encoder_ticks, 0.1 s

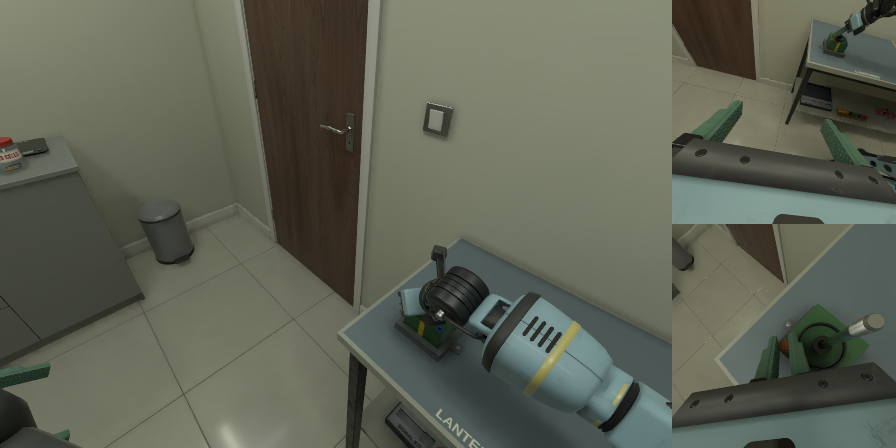R joints 74 12 -73 74 -143 59 38, 620 3 90, 55 26 -79, 43 -90 1, 14. L joints -36 15 68 136 -79 73 -55, 201 447 199, 76 -37 -53, -45 -89 -4, 110. Torso joints 488. Base. Camera 135 27 628, 77 25 -58, 31 -95 0
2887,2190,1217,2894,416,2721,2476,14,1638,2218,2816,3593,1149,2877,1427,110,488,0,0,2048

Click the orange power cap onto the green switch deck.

2886,2190,1217,2892,415,2720,2475,24,1638,2218,2815,3592,1148,2877,1427,110,488,0,0,2048
